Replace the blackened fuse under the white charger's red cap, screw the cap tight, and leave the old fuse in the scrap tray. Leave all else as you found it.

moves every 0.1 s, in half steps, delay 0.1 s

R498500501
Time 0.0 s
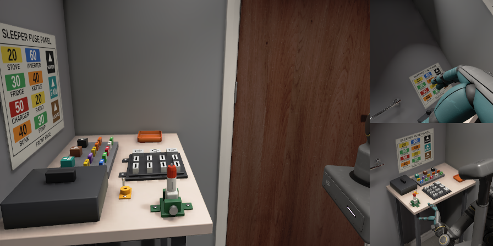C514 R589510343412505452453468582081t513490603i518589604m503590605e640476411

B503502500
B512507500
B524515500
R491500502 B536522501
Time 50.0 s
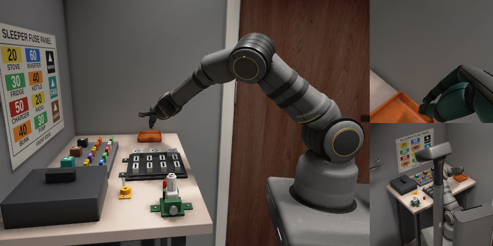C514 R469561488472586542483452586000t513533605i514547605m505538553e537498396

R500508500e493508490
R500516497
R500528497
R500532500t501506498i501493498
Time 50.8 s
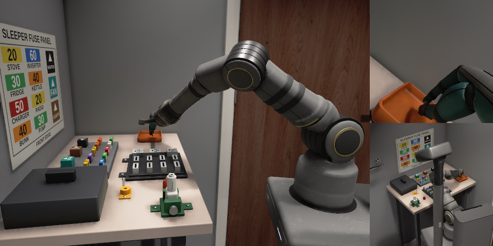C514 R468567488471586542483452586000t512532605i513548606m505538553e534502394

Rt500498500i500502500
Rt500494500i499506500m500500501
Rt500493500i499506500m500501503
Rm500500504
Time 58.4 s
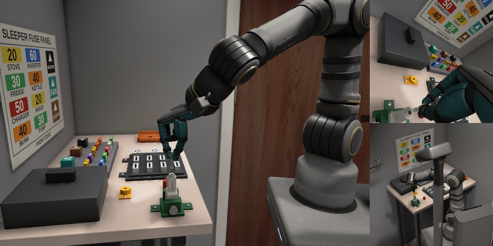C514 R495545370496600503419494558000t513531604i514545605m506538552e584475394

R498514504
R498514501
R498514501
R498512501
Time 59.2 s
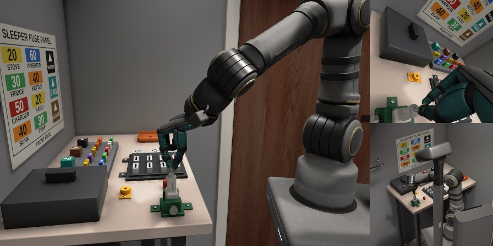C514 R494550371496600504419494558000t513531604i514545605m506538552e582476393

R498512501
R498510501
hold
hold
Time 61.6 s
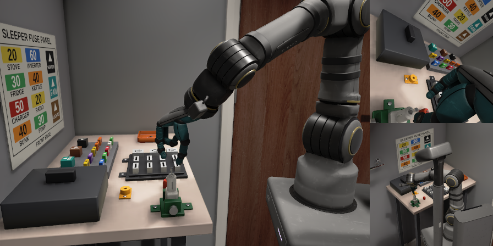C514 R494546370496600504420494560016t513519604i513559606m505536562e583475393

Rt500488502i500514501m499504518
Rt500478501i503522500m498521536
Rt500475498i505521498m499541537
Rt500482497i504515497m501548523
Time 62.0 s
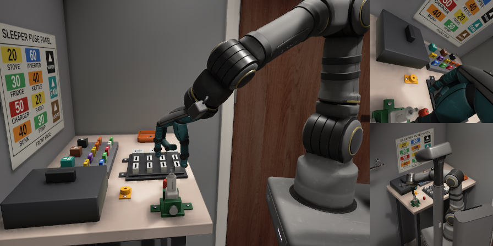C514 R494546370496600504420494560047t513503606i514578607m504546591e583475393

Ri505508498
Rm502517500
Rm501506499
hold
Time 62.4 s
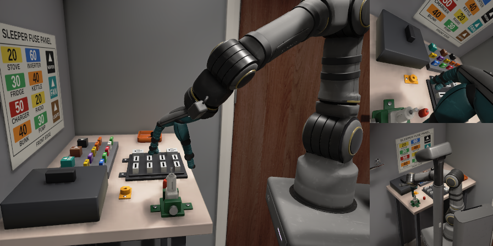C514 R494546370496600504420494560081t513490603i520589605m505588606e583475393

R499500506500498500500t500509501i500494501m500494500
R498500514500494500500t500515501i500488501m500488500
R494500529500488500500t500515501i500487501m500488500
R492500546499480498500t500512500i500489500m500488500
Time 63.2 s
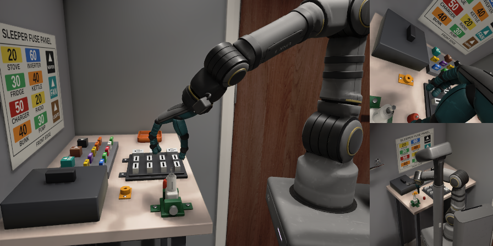C514 R492547381497600503410496543049t513509605i520570606m506570605e587475397

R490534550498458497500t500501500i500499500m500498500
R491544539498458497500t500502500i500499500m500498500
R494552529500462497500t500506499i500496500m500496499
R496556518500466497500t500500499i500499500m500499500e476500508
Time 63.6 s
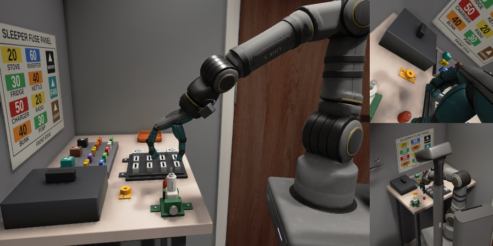C514 R491554390499600500402499519044t513512605i520568605m505568605e589476400

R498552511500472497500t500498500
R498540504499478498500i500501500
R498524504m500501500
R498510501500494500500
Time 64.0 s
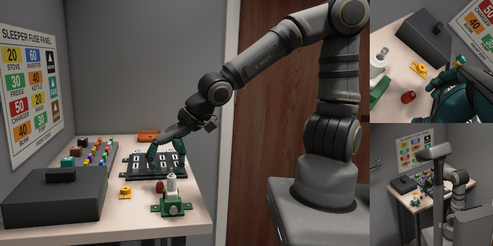C514 R491563391500600500400500503044t513511604i520568605m505567605e584476401

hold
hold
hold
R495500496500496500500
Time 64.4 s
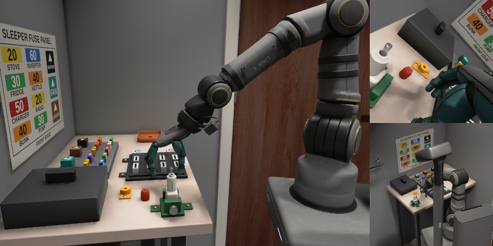C514 R491563391500600500400500501044t513511604i520568605m506568605e583476400

R490498490500492500500e491500504
R482498483500486500500e483502510
R479500478500482500500e478504517
R475500474500478500500e472506519
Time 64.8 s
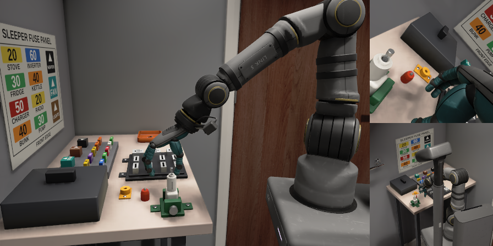C514 R489563389500600500400500495044t513511604i520568605m506568605e582476401

R472498469500474500500e465508531
R468500464500470500500e458512544
R465502463500470500500e452518553
R468504467500472500500e452522553
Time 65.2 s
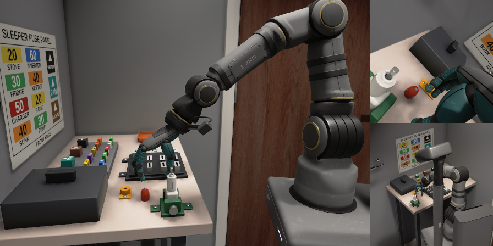C514 R484563384500600501402500479044t513511604i520568605m506568605e576477406

R475502474500478500500e462522543
R484502482500486500500
hold
hold
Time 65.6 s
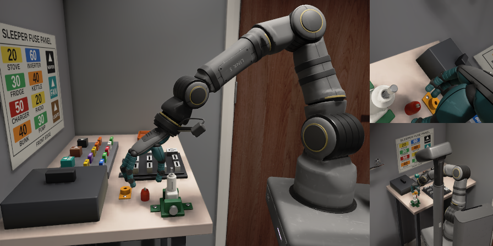C514 R480564379500600501405500467044t513511604i520568605m506568605e569481414

hold
R500508500t500501500i500499500m500499500
R499518498t500505500i500495500m500495500
R499528498e483508510
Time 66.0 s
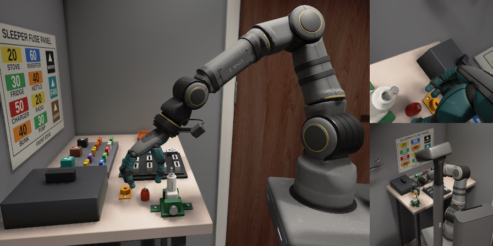C514 R480564379500600501406500467043t513511604i520567605m505567605e569481414

R499532498t500505500i500495500m500495500
R500530500t500504500i500495500m500495500
R500526500t500504500i500495500m500495500
R501516502t500504500i500495500m500495500
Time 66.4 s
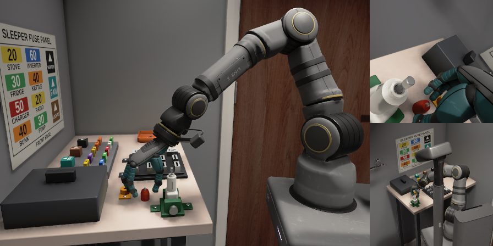C514 R479570378500600501406500467031t513517604i520560605m505560605e566482415

Rt500504500i500495500m500495500
Rt500504500i500495500m500495500
Rt500504500i500494500m500495500
R498500501t500505500i500494500m500495500
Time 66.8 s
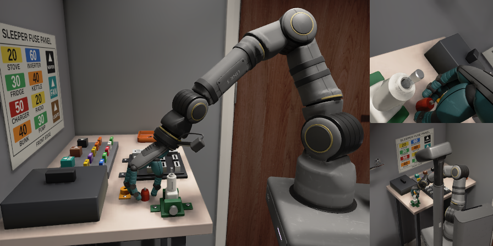C514 R480571379500600501406500467020t513521605i520554606m505554605e565482415

Rt500505500i500494500m500495500
Rt499500500i500494500m500495500
Rt500503499i500498499m500499499
Rt500508497i499498498m500498498
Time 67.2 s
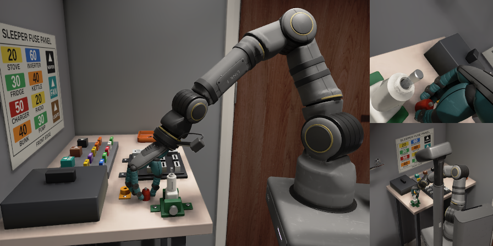C514 R479571379500600501406500467014t513522605i520548606m506550606e565482415

Rt501514496i499497498m500497498
Rm499495498
R500498500500498500500t501510498i499495499
R500490500t501506499i499497499m500495498e503506518
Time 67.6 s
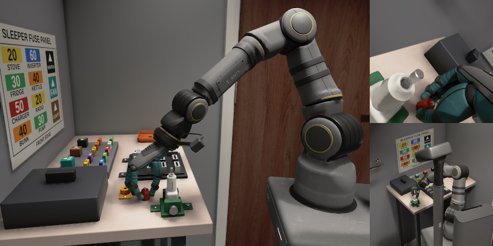C514 R479571379500600501406500467012t513525604i520549605m505551605e565482415

R498478501
R500458503499498498500t500507498m500496498e514510539
R500438500499494498500e519514548
R504418499500492500500e522524566
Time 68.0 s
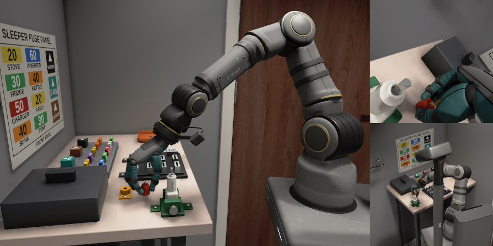C514 R480567378500600500406500466013t513525604i520549605m505551605e566483418

R511404494500490500500e521534572
R532408483500490500500t500508498i499496499e524536569
R552422473500488500500t500509498m500495499e531524552
R565452467500490500500t501510497i499495498m500495498
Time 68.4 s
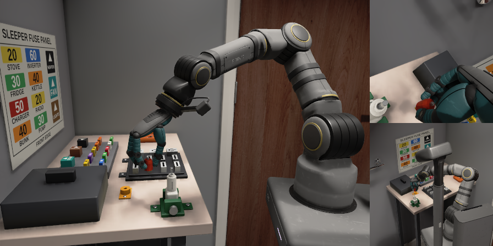C514 R483551377500600501408500460013t513525604i520549605m505551605e570488430

R562476466500492500500
R549496471
R533500481499496498500t500509498i500497499
R517502490t500507498m500496498
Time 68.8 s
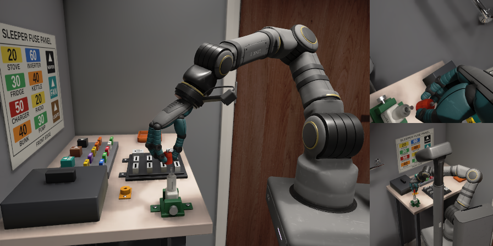C514 R493546371500600501410500456012t513525604i520549605m505551605e576489434

hold
hold
hold
R498506501
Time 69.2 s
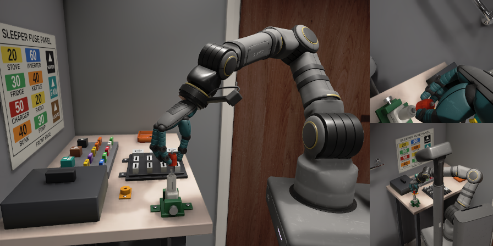C514 R495547370500600500410500455013t513525604i520549605m506551605e576489434

R497516500
R497524500
R498526501
R498522501
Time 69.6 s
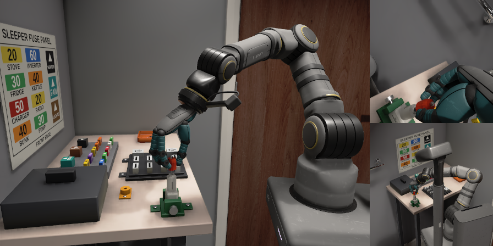C514 R494550370500600500410500455013t513525604i520549605m506551605e576489434

R498516501500504500500
R498508501500524500500
R498502501500550500500
R500500503500584500500
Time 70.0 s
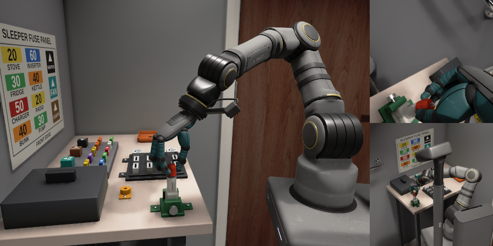C514 R494552370500600500407500462013t513524604i520549605m506551605e576487432

R500500503500612500500
R500502503501628502500
R498502501501636502500
R498502504501636502500t500510498m499495498
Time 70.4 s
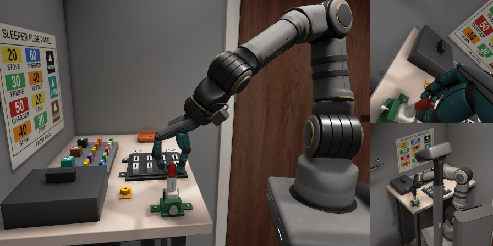C514 R494552370500600500404500528013t513525604i520549605m506551605e581477409

R500500503501636502500t500511497i499496499
R501498504501636502500
R500498503500634503500
R501500502498630501500e432550401
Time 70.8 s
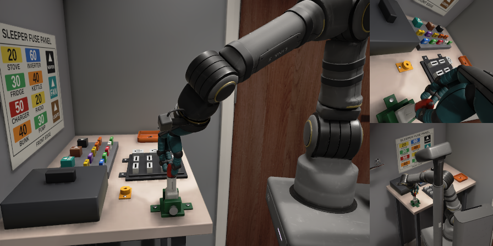C514 R494552370500600501457499590012t513525604i520549605m505550605e577478380

R501500502500622500500e412544458
R501502502500618500500e394534514
R501502502500618500500e386530555
R501502502500618500500e389532582
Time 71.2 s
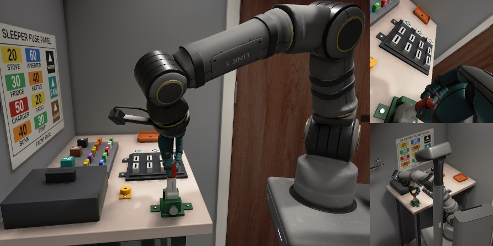C514 R494552370500600501530499595012t513526604i520550605m505551605e563485369

R501500502498618501500e398538601
R501500502498618501500t500509498i499494498m500494498e409544615
R501500502498624501500e424552629
R501500502498630501500
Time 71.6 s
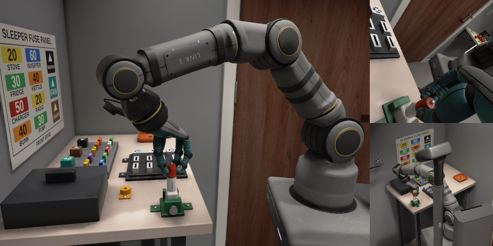C514 R495553370500600501586500551012t513526604i521550605m505551605e544492385

R501500502498636501500
R500500500498638501500
R498500501498638501500
R498498501498636501500
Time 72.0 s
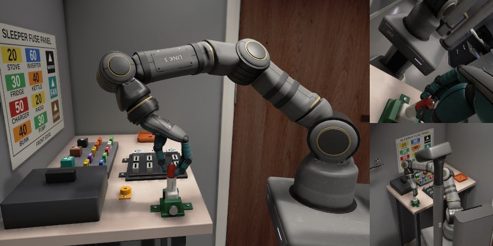C514 R495552370500600501596500472012t513526604i521549605m505551605e537500409

R499500498498636501500e558512619
R499502498500636500500e574508609
R497502500501636502500e584510600
R498502501501636502500e592508586
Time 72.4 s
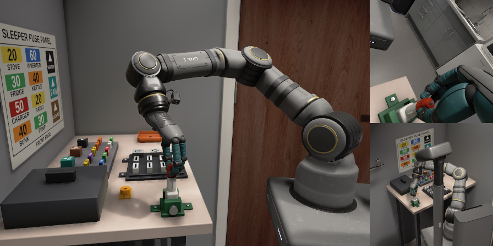C514 R495552370501600501544500410012t512526604i521549605m505552605e546503430

R498500501500636503500e595498567
R498500501500632503500t501506499i498496499m500495498e600464530
R497500500500612503500t500501499i499498499m500498499
R499502498500584503500t499499500i500500499m500501500
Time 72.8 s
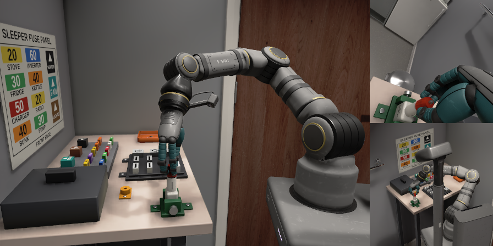C514 R495552370501600501464501407013t514526604i521551606m505552606e562503442

R500502500500548503500t499499500i500500499m500501500
Rt499498500i500501500m500502500
R498502501500504500500t499498500i500502500m500503500
Rt500495500i500507500m500505500
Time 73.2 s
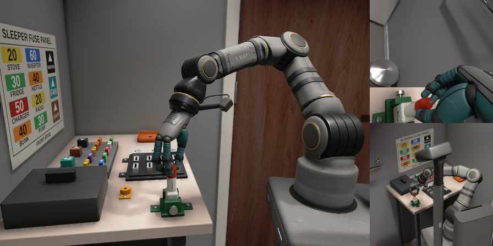C514 R495552370500600500438500421017t513524605i521553605m505554606e572493438

R500502500t500497500
Ri499504500
hold
R500502500i499499500m500500499
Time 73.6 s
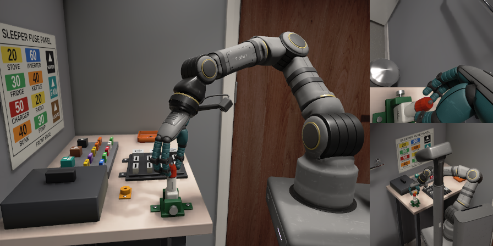C514 R495552370500600500439500421025t513521605i521559605m505558606e571493437

R502502499
hold
hold
hold
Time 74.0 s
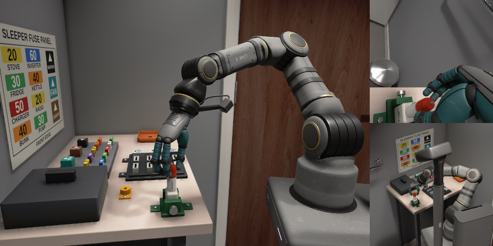C514 R495553370500600500439500421025t513521605i520558605m505558605e571493437

R498500501500476500500
R498500501500450500500
R498500501500414500500
R498500501500388500500e391616531
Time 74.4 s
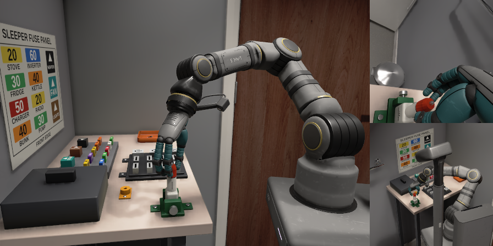C514 R495552370500600500454500411025t513521605i520558605m505558605e568497440

R498500501500370500500
R498502501500364500500e373598467
R500500500502364499500
R500500500502364499500
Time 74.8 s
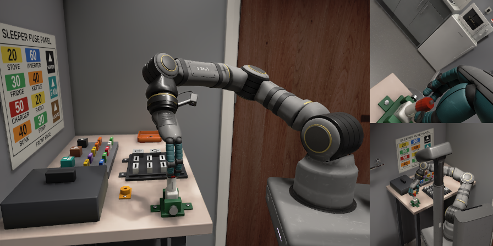C514 R495552370499600500529500404025t513521605i520558605m505558605e549515442

R500500500502364499500
R500500500500364500500e431502397
R502500499502370499500e463450393
R500500497503378500500e499392378
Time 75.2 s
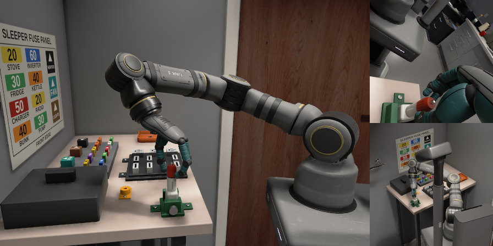C514 R495553370500600500590500457025t513521605i520558605m505558605e533521426

R502496499501384502500e530362363
R500492503498386501500e545380367
R499490506498382501500e544420398
R499494506500376500500e536450441
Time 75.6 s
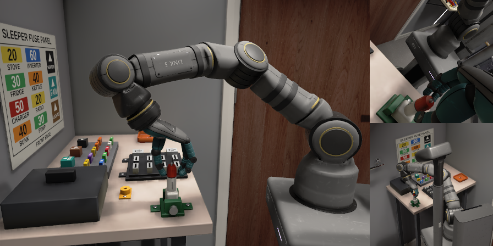C514 R495553370500600500596500528025t513521605i520558605m505558605e535502404

R499498506500368500500
R500500503500364500500
R500498503500364500500
R500498500500364500500
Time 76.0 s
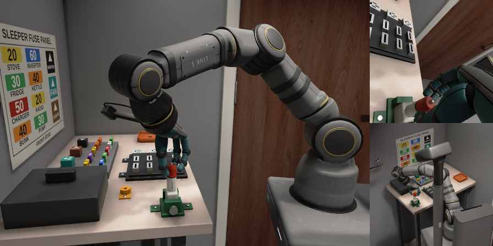C514 R495553370500600500547500588025t513521605i520558605m505558605e541494397

R501498502500364500500
R501498502500364500500
R501498502500372500500e616444518
R501498502500390500500
